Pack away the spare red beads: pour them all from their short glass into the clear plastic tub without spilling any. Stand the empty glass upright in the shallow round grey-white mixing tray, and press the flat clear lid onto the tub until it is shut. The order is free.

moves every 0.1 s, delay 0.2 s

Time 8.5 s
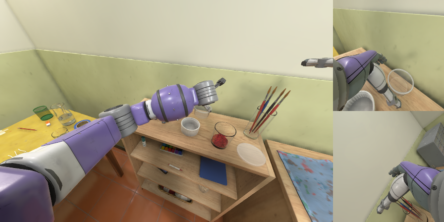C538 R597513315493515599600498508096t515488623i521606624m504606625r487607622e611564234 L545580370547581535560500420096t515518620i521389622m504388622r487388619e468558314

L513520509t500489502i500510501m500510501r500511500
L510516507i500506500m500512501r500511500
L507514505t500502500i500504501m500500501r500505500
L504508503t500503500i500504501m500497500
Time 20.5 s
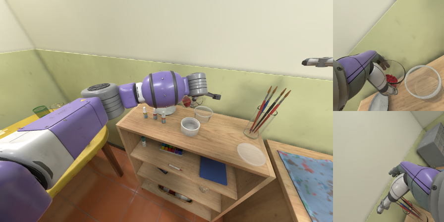C538 R597513315493514599600498508096t515488623i521606624m504606625r487607622e611564234 L538573375499593536474534410068t515496625i521414625m504414626r488418621e457542319

L502502498504500506500
L504504497508500512500
L506505495510499517500
L506505495511499519500
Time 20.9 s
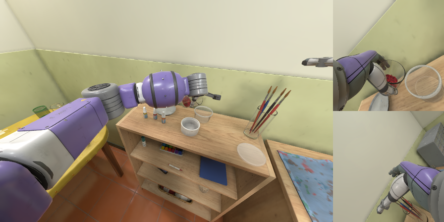C538 R597513315493515599600497508096t515488623i521606624m504606625r487607622e612564234 L538574375494592539472536411068t515496625i521414625m504414626r488418621e460542318

L506503495511500519500
L505501496511500517500
L505499496510500516500e520495497
L506499496509500515500e521495496
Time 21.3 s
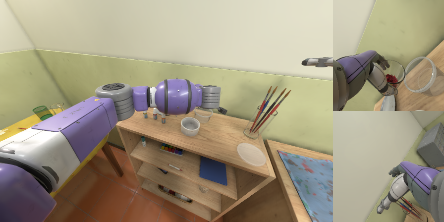C538 R597513315493515599600498508096t515488623i521606624m504606625r487607622e611564234 L540575374471580552462541417068t515496625i521414625m504414626r488418621e470541318

L506499496509500514500e519496496
L505501496508500513500
L504501497507500512500
L504499498506500509500
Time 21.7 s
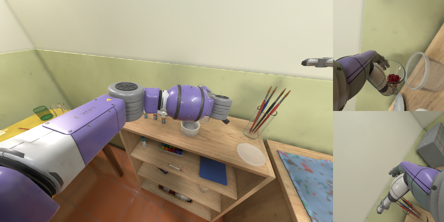C538 R597513315493515599600498508096t515488623i521606624m504606625r487607622e611564234 L541575373456565562453543422068t515496625i521414625m504414626r488418621e478540316

L504500497505500508500
L503499498504500507500
L503499498504500507500
L502499498504500506500
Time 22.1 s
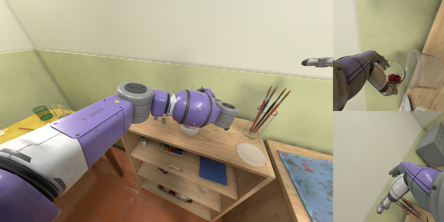C538 R597513315493515599600498508096t515488623i521606624m504606625r487607622e611564234 L543575372448553567448542426068t515496625i521414625m504414626r488418621e482541315

L503499497504500506500
L503498498504500506500
L503498498504500506500
L503499498504500506500
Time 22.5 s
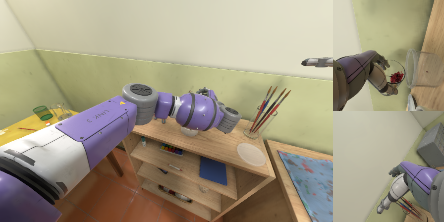C538 R597513315493515599600498508096t515488623i521606624m504606625r487607622e611564234 L544574371443544570444541428068t515496625i521414625m504414626r488418621e485541313

L503499498503500506500
L502499499503500506500
L502499498504500506500
L503500498504500506500
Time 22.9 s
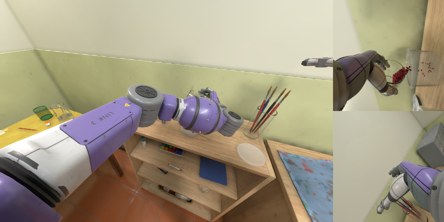C538 R597513315493515599600498508096t515488623i521606624m504606625r487607622e611564234 L544574371440536572441540430068t515496625i521414625m504414626r488418621e488541312

L503500498504500506500
L502500498504500506500
L502500498503500506500e508498497
L503500498503500506500
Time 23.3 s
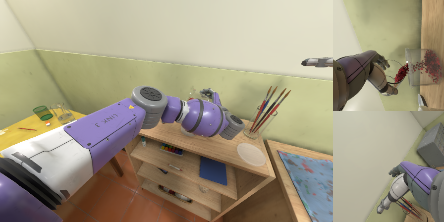C538 R597513315493515599600498508096t515488623i521606624m504606625r487607622e611564234 L546573370437526573437539433068t515496625i521414625m504414626r488418621e491542311

L503499498504500506500
L503500498504500506500t502453491m501517496r500506500
L501499499503500504500e502506498
hold
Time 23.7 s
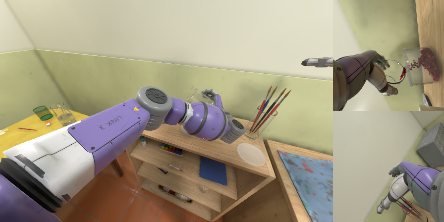C538 R597513315493515599600498508096t515488623i521606624m504606625r487607622e611564234 L546573370435516574434536434068t515496625i521414625m504414626r488418621e494542309

hold
hold
hold
hold
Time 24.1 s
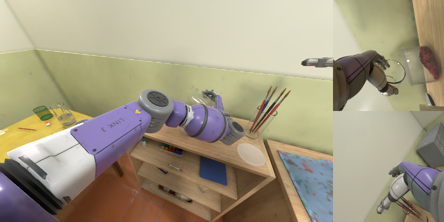C538 R597513315493514599600498508096t515488623i521606624m504606625r487607622e611564234 L547573369435514575433536435068t516496625i521414625m504414625r487419622e493544309

Lt499453490r501506499
hold
L500498500498500498500
L501495500495500493500
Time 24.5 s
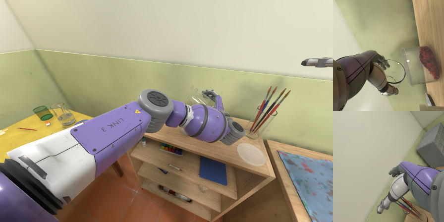C538 R597513315493514599600498508096t515488623i521606624m504606625r487607622e611564234 L547573369435514575433536435068t516496625i521414625m504414625r487419622e493544309

L500492501491500486500
L499489502487500480500
L497488503485501476500
L492488505484501475500e472490513
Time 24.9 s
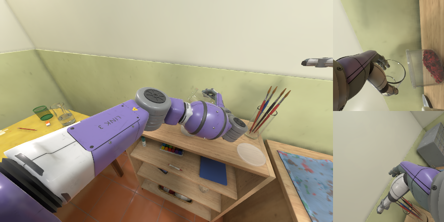C538 R597513315493514599600498508096t515488623i521606624m504606625r487607622e611564234 L547572370438530573438539432068t516496625i521414625m504414625r488419622e489541312

L484492509484500474500e464493513
L476496513484500474500e456499513
L470500516483500474500e449504511
L467502516484500474500e447506507
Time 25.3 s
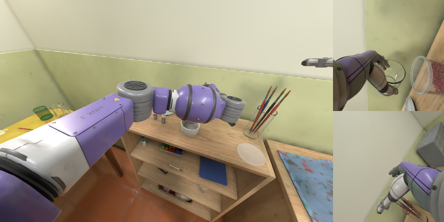C538 R597513315493514599600498508096t515488623i521606624m504606625r487607622e611564234 L543569372457566562453542422068t516496625i521414625m504414625r488419622e474539317

L467501517484500473500e447507502
L466502517484500474500e448508499
L467503517484500475500e452508496
L467505517484500474500e455508493
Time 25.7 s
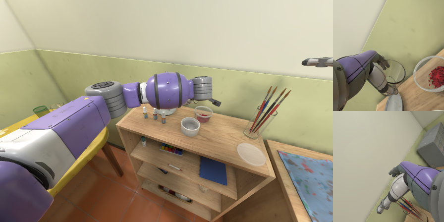C538 R597513315493514599600497508096t515488623i521606624m504606625r487607622e612565234 L531571378488590542469537413068t516496625i521414625m504414625r488419622e452542318

L467503515484500474500
L466503512484499474500
L468502509484499474500
L467502507483500473500
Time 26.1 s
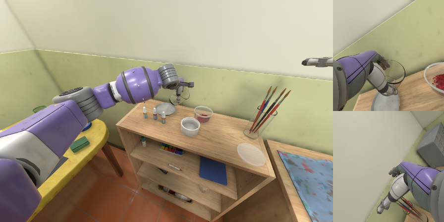C538 R597513315493514599600498508096t515488623i521606624m504606625r487607622e612564234 L518573384524595520481525405068t515496625i521414625m504414625r487419622e434545314

L469502505484500474500
L470503504485500476500
L475507503488499482500
L486513501494499491500
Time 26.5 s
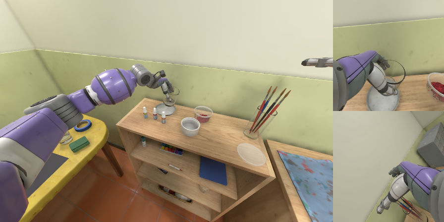C538 R597513315493514599600498508096t515488623i521606624m504606625r487607622e612564234 L506573386559581499488508401068t514496624i521414625m504414625r487418622e421549308

L494514500
L499508499499500500500
hold
hold
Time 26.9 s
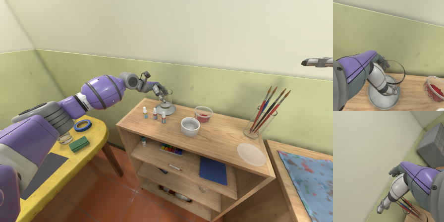C538 R597513315493515599600498508096t515488623i521606624m504606625r487607622e611564234 L501578386568573493489501401068t514496624i521414625m504414625r487418622e419551306

hold
hold
L501508501500501501500e501499501
L501515501499501501500t503453491
L500516501
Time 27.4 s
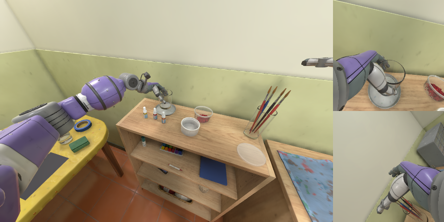C538 R597513315493514599600498508096t515488623i521606624m504606625r487607622e611564234 L501578386568573493489500401068t514496624i521414625m504414625r487418622e419551306

L500511500
L500508500
L500506500
hold
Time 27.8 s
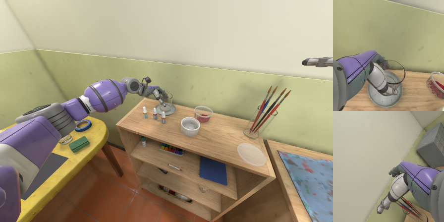C538 R597513315493514599600498508096t515488623i521606624m504606625r487607622e611564234 L501585386567573491488499401068t514496624i521414625m504414625r487418622e420553306

hold
Lt502464496i498521498m501513498r501505500
L500501500t500488500i499507500m500504499r500502500
L500500500t500501500i500499500m500499500r500499500
Li500499500m500499500r500499500
Lt500501500i500498500m500498500r500498500
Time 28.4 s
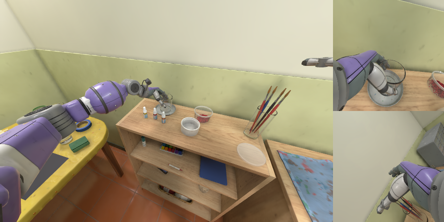C538 R597513315493514599600498508096t515488623i521606624m504606625r487607622e611564234 L501585386567573492488500401070t515498624i521413625m504413625r487418622e420553306

L499499500t500501500i500498500m500498500r500497500
L498496500t500504500i500493500m500493500r500492500
L497492500t500509500i500488500m500488500r500485500
L498484500500500499500t500513498i500488500m500485500r500483500
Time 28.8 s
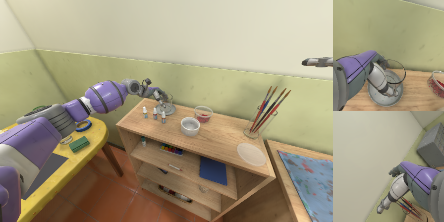C538 R597513315493514599600498508096t515488623i521606624m504606625r487607622e611564234 L501585386567573491488499401077t515501624i521409625m504409625r487414622e420553306

L499475500500500498500t500515495i500485496m500484497r500482497
L502462499500500497500t500514493i500486493m500485494r500483495
L506456494501502498500t500508495m500490495r500488495
L516463480503508500500r500493497
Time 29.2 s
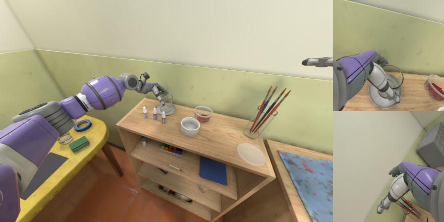C538 R597513315493514599600498508096t515488623i521606624m504606625r487607622e611564234 L501574386569572492488500401096t515518620i522391622m504390623r487391619e419550307

L527477466506513503500t501500499e497491500
L533489458507516505500t501500500
L534493455508518506500
L534497455508518507500
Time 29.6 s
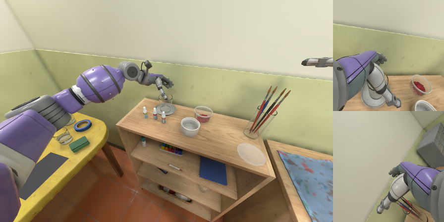C538 R597513315493514599600498508096t515488623i521606624m504606625r487607622e611564234 L510563374565575486472506404096t516521618i522385618m504385620r487384616e418546307

L535496455508518507500t499500500
L536495454507518506500
L535495455507517506500e516496509
L535495454508517506500e519494510
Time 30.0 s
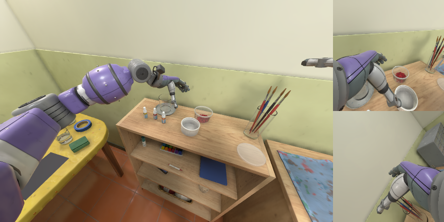C538 R597513315493514599600498508096t515488623i521606624m504606625r487607622e611564234 L525562354553583480448513416096t515521618i522385618m504385620r487384616e422546309

L535495454508518506500
L535496455508518506500
L536497456508517507500
L539499459508518507500
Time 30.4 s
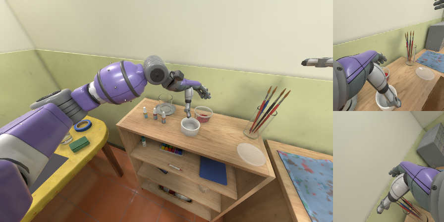C538 R597513315493514599600497508096t515488623i521606624m504606625r487607622e611564234 L539560335539590479427516434096t515521618i522385618m504385620r487384616e432544314

L544502463508520507500
L549507472509521507500e554491508
L552512480510521508500
L554514484510521508500
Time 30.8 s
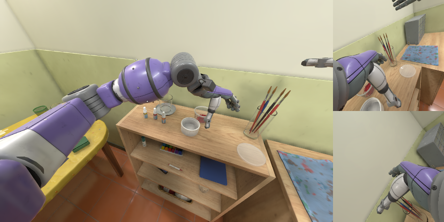C538 R597513315493514599600498507096t515488623i521606624m504606625r487607622e611564234 L557562320523595481410514459096t515521618i522385618m504385620r487384616e452542318

L555516484509521507500
L552517485509520507500
L548522486509518506500
L534534490507512504500
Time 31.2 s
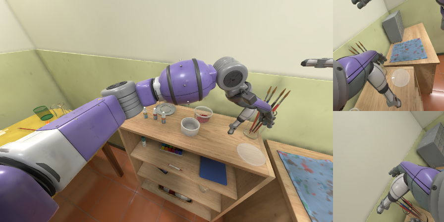C538 R597513315493515599600498507096t515488623i521606624m504606625r487607622e611565234 L579568314507599490401506490096t515521618i522385618m504385620r487384616e479539316

L516543496504505501500e515516492
L503540500501502500500
L499528500
L500515500
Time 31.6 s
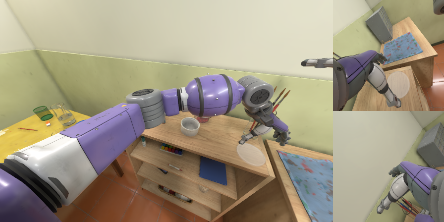C538 R597513315493515599600498508096t515488623i521606624m504606625r487607622e611564234 L588584311502600496400502503096t515521618i522385618m504385620r487384616e489544311

hold
hold
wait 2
L502511500
L503521501
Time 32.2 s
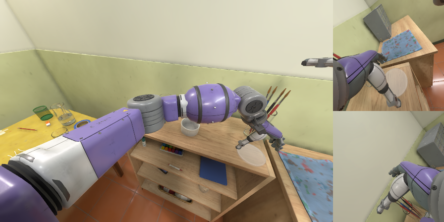C538 R597513315493514599600497508096t515488623i521606624m504606625r487607622e611564234 L588588311502600496400502503096t515521618i522385618m504385620r487384616e489546311

L503524501
L502521500
L500516500501499500500
L500510500
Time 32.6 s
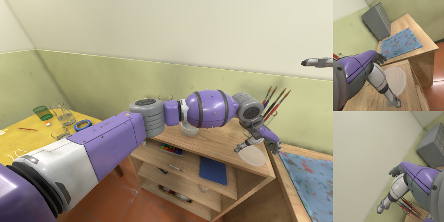C538 R597513315493515599600498508096t515488623i521606624m504606625r487607622e611564234 L589596311502600496400502503096t515521618i522385618m504385620r487384616e490551309

L500505500
hold
hold
hold
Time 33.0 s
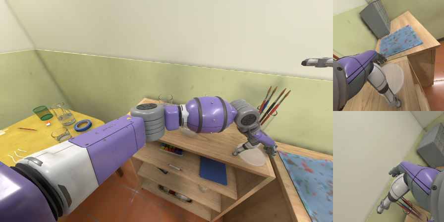C538 R597513315493514599600498508096t515488623i521606624m504606625r487607622e611564234 L589599311502600496400502502096t515521618i522385618m504385620r487384616e490553309

L499499501499501499500t500495503i499504503m500505503r500506503
Lt500490506i499510506m500511506r500511505
L500499501t500490505i500512506m500512505r500512505
L500499500t500489504i500514504m500512502r500510502
L500500500t500487503i500511502m500512501r500507501
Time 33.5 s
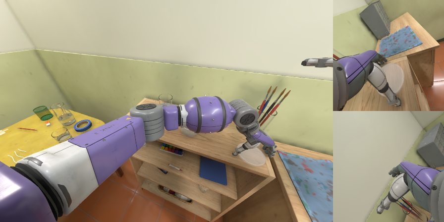C538 R597513315493514599600497508096t515488623i521606624m504606625r487607622e611564234 L589599311503600496400503503096t515517621i521391623m504390624r487392620e490553309

L500500500t500495502i500499500m500500501r500503500
hold
Lm500497500
Lm500501500
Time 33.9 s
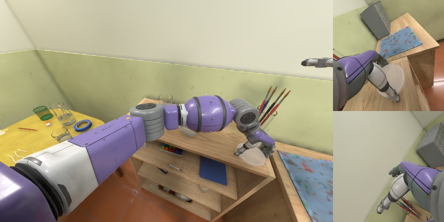C538 R597513315493515599600498508096t515488623i521606624m504606625r487607622e611564234 L589598311503600496400503503096t515511623i521398625m504397625r487400622e490552309

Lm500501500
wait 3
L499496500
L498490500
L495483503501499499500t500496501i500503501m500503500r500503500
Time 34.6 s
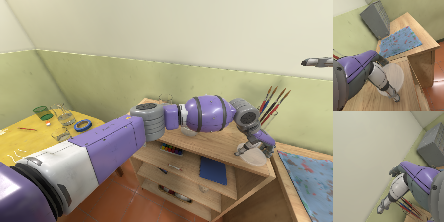C538 R597513315493514599600498508096t515488623i521606624m504606625r487607622e611564234 L589598311503600496400503503096t515510624i521396625m504396625r487400622e490552309

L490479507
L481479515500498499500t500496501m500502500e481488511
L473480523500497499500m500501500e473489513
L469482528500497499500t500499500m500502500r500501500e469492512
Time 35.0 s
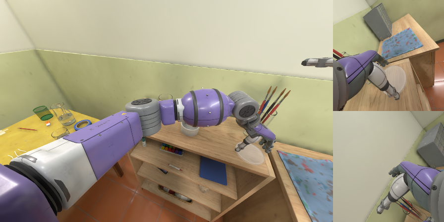C538 R597513315493514599600498508096t515488623i521606624m504606625r487607622e611564234 L584590314504600497400504501093t515506625i521399626m504398625r487403622e485549312

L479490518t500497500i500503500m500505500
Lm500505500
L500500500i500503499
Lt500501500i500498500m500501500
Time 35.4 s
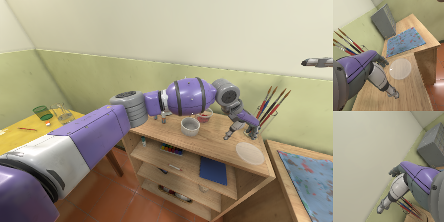C538 R597513315493514599600497508096t515488623i521606624m504606625r487607622e612564234 L576585322505600497400505499086t515503625i521402626m504402625r487404622e476546315

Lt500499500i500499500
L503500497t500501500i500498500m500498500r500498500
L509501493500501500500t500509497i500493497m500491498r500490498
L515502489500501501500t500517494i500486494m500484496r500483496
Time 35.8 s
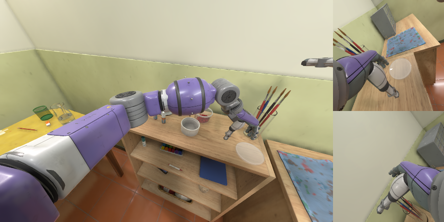C538 R597513315493514599600497508096t515488623i521606624m504606625r487607622e612564234 L576585321505600497400505499085t515502625i521401626m504403625r487403622e477546315

L518503488500502501500t500516493i500486493m500484495r500484495
L518503487
L518503487500501501500i500496498
L517506488500501501500
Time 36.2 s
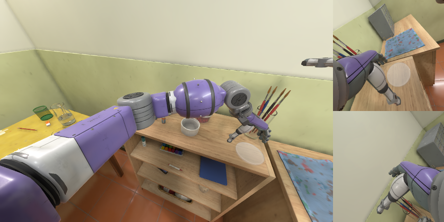C538 R597513315493514599600498508096t515488623i521606624m504606625r487607622e611564234 L583586317504600496400504501096t515520618i521387619m504386621r487385617e483546313

L514511490500501501500t500501500
L508516493
L503516497500501500500
L500512500
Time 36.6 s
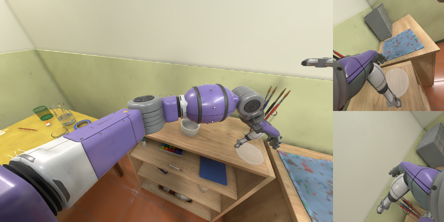C538 R597513315493514599600498508096t515488623i521606624m504606625r487607622e611564234 L589590312502600496400502502096t515521618i521385619m504385620r487384616e490548310

L500505500
hold
hold
L500506500
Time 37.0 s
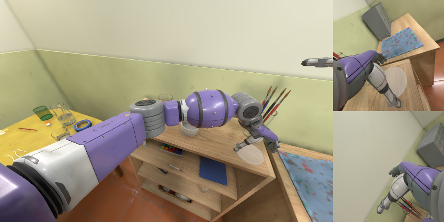C538 R597513315493514599600498508096t515488623i521606624m504606625r487607622e611564234 L589593312502600496400502503096t515521618i521385619m504385620r487384616e490550310

L499512501
L499513500
L500511500500499499500
L500508500
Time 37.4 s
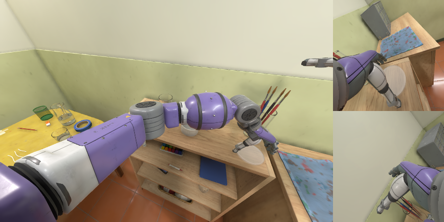C538 R597513315493515599600498508096t515488623i521606624m504606625r487607622e611564234 L588597312502600496400502503096t515521618i521385619m504385620r487384616e490552309

L500507500500500500500
hold
L500501500
hold
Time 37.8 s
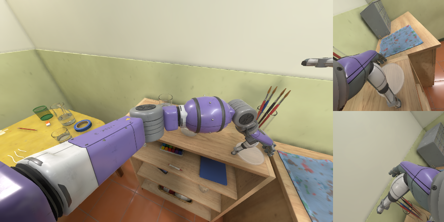C538 R597513315493514599600498508096t515488623i521606624m504606625r487607622e611564234 L589600312503600496400503502096t515522618i521385619m504385620r487384616e490553309

hold
Lt500494503i500504503m500505503r500505503
L500499501t500489506i500510506m500511505r500511505e499496502
Lt500489506i500512506m500512505r500512505
L499499500t500489505i500514504m500513503r500510503
L499500500t500486503i500511502m500512502r500507501
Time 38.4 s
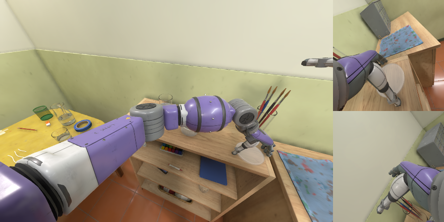C538 R597513315493514599600497508096t515488623i521606624m504606625r487607622e612564234 L589599312503600496400503503096t515516621i521393624m504391624r487394621e490552309

Li500506500m500510501r500505500
L500501500t500499500i500499500r500504500
L500501500t500495503i500503501m500501501r500505500
Lt500493503i500504501
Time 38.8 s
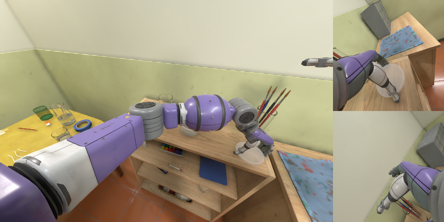C538 R597513315493514599600498508096t515488623i521606624m504606625r487607622e611564234 L588598312503600496400503502096t515512622i521399625m504399625r488402622e489552310

Lt500493503m500501500r500499500
L500501500r500499500
hold
hold
